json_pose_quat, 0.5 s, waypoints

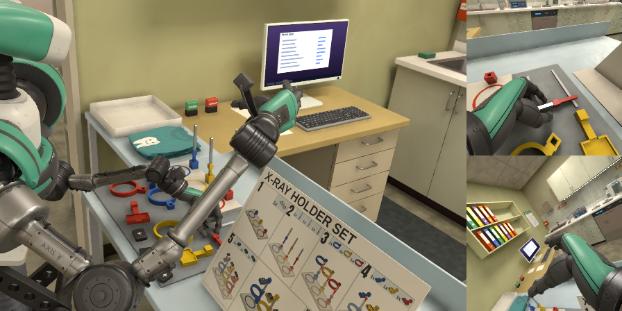R 559 -81 1291, -13 98 -16, 94 18 28, 96, tips 15 -12 123, 21 106 124, 4 106 125, -13 107 122, -28 104 102. L 499 66 844, 18 -53 -83, -94 -33 0, 12, tips 15 -27 125, 15 -66 126, 7 -43 74, -10 -40 66, -21 -39 59. Base. Camera 295 -970 1614, 21 87 -45, 98 -20 8
{"right": {"position": [0.559, -0.081, 1.291], "rotation": [0.422, -0.412, -0.640, -0.492], "gripper": 0.096, "thumb": [0.015, -0.012, 0.123], "index": [0.021, 0.106, 0.124], "middle": [0.004, 0.106, 0.125], "ring": [-0.013, 0.107, 0.122], "little": [-0.028, 0.104, 0.102]}, "left": {"position": [0.499, 0.066, 0.844], "rotation": [0.171, 0.779, -0.554, 0.239], "gripper": 0.012, "thumb": [0.015, -0.027, 0.125], "index": [0.015, -0.066, 0.126], "middle": [0.007, -0.043, 0.074], "ring": [-0.010, -0.040, 0.066], "little": [-0.021, -0.039, 0.059]}, "base": [0.000, 0.000, 0.000]}

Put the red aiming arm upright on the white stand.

{"left": {"gripper": 0.000, "thumb": [0.015, -0.037, 0.124], "index": [0.016, -0.054, 0.126], "ring": [-0.010, -0.040, 0.065]}}
